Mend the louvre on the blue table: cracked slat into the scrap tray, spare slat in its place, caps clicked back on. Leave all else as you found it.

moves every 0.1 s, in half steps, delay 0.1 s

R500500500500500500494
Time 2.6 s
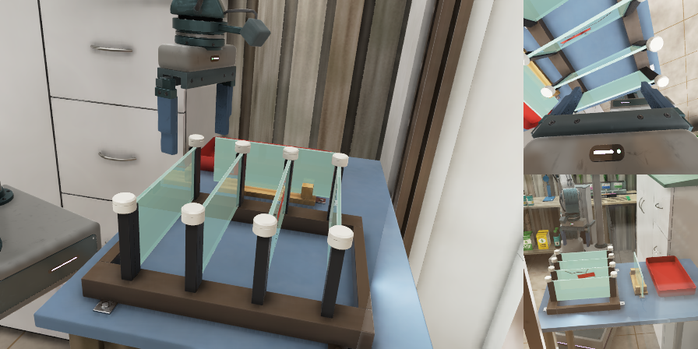C522 R480547386501600500453500412110e395468382

R506500492500498500500
R514502480500494500477
R530506456500488500500
R547510432500482500460
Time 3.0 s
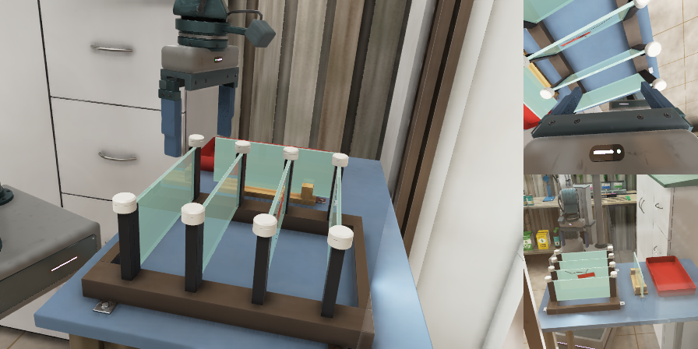C522 R482547383501600500455500410110e396468382

R561514412500478500460
R567516404500476500466
R565514404500476500500
R564512407500476500493
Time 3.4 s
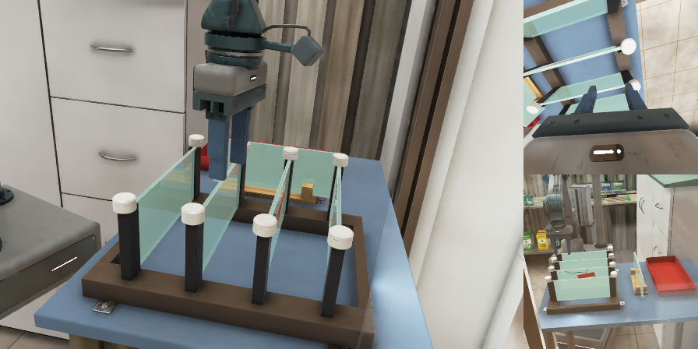C522 R494550365500600500470500405052e408471377

R552512423500480500500
R537510447500486500500
R518504473499492498500
R507500489
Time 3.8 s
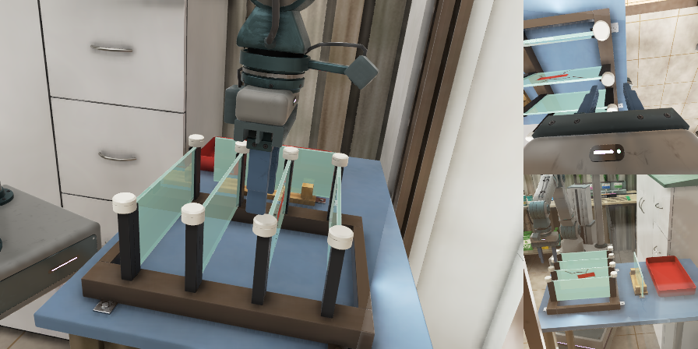C522 R504552352500600500482500402045e420477370

hold
hold
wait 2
R501508504
R503518508500500500497
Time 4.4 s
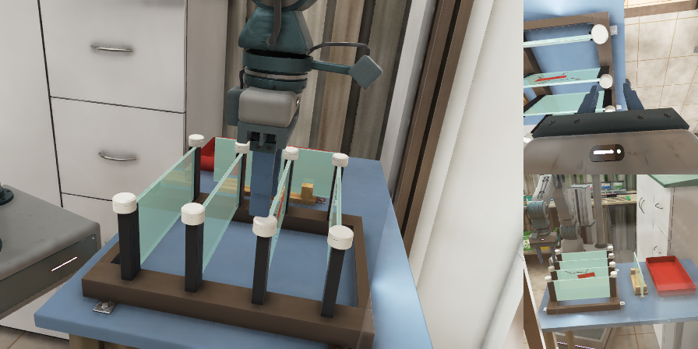C522 R504552351500600500483500401045e420477370

R501532510
R502542512500498500500
R501540508
R501528504
